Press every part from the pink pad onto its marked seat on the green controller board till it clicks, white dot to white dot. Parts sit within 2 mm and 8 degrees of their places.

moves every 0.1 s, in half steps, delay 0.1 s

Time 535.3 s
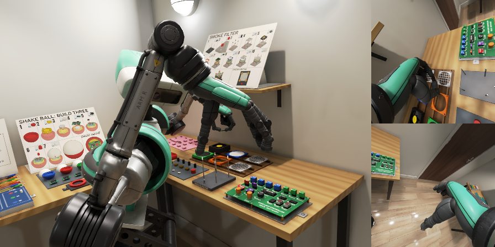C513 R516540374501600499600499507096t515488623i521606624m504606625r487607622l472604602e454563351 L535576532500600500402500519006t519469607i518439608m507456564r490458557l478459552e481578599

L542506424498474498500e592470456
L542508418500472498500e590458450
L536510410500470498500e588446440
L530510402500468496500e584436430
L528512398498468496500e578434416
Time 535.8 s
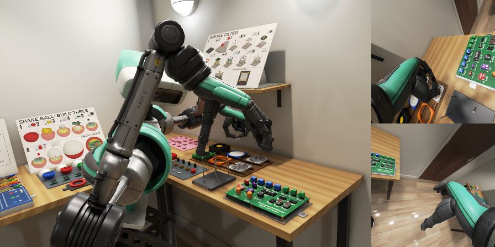C513 R516540374501600499600500507096t515488623i521606624m504606625r487607622l472604602e454563351 L544579511501600501400501495006t519469607i518439608m507456564r490458557l478459552e502569587

L526514398498468498500e568430408
L526522398498468498500e556430402
L528530400500466498500e546434396
L526536404500468498500e534438390
L526540406498468500500e522444390
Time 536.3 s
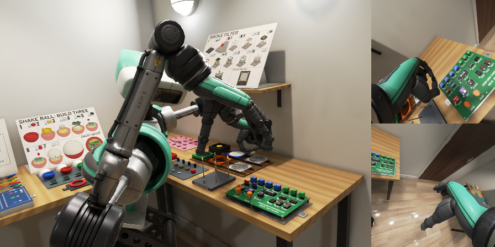C513 R516540374500600499600500507096t515488623i521606624m504606625r487607622l472604602e454563351 L552586481503600502408503461006t519469607i518439608m507456564r490458557l478459552e520547555

L526542408498470500500e510446386
L528546412498472498500t499497498e506472386
L526548422498474498500e506508396
L520552436498476500500e506532412
L510552460496484500500e504532446
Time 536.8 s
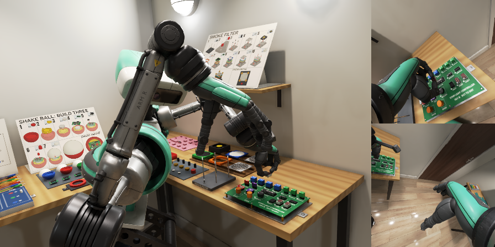C513 R516540374501600499600500507096t515488623i521606624m504606625r487607622l472604602e454563351 L560599459503600503422504438006t519469607i518439608m507456564r490458557l478459552e522543526

L504552482e508542480
L500548496498500500500e510550496
L498544498e508548502
L498524498e504528502
L498508500
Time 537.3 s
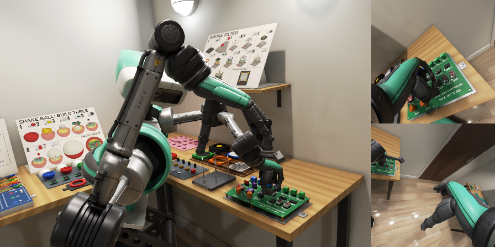C513 R516540374501600499600500507096t515488623i521606624m504606625r487607622l472604602e454563351 L560610457503600502423504436006t519469607i518439608m507456564r490458557l478459552e524552523

hold
hold
hold
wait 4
L498506500492506496500
L498512500486510492500e506520534
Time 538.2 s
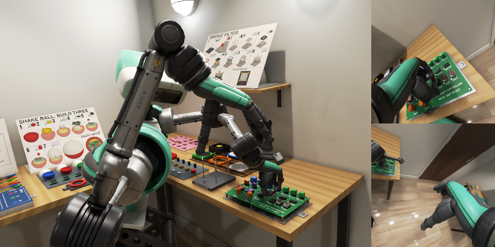C513 R516540374500600499600500507096t515488623i521606624m504606625r487607622l472604602e454563351 L560611457505600499422503438006t519469607i518439608m507456564r490458557l478459552e524554525

L498514502490506494500e504526526
L500514502e502522510
L500512500e500514502
L500510500t498498498
L500502500500500498500
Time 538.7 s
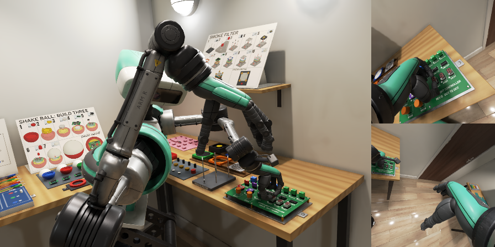C513 R516540374501600499600499507096t515488623i521606624m504606625r487607622l472604602e454563351 L560614457507600495420503440006t518469607i518439608m507456564r490458557l478459552e525559528

L500502500
hold
hold
L500502500t500496498i501507496
L500506500t500495497i502508495m500499499r500500499l500499499
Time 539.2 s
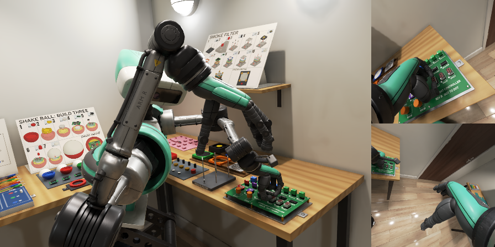C513 R516540374500600499600500507096t515488623i521606624m504606625r487607622l472604602e454563351 L560615457508600495420503440006t518469607i518439609m507456564r490458557l478459552e525559528

L500508500t500494497r500499499
L500510502
L500514500i501508496
L500518500
L500520500
